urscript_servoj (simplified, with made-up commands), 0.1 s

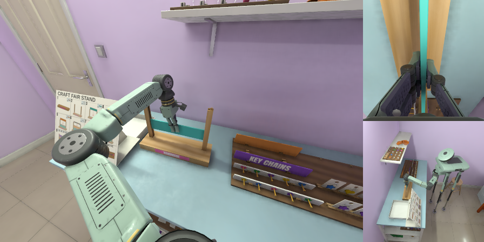R joints -57 100 77 89 68 99 70, 743 62 143, -6 -20 -98, 96 -27 0, 5. Torso joints 609. Base. Head 3 36. Camera 243 4 554, 81 4 -59, 5 -100 0
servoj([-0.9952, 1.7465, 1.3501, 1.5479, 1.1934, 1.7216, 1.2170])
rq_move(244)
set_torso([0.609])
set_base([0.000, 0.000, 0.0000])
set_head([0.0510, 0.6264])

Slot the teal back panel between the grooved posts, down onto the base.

servoj([-1.0113, 1.7116, 1.4055, 1.5887, 1.2252, 1.6594, 1.2208])
rq_move(255)
set_base([0.000, 0.000, -0.0005])
